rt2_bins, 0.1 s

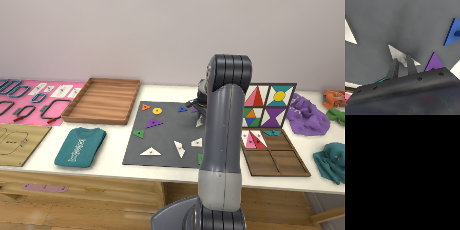R 542 -187 29, 0 -1 -100, 95 31 0, 23. Base. Camera 18 130 690, 66 -19 -73, -28 -96 0

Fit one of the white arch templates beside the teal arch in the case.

0 128 128 128 128 128 128 252 128 128 128
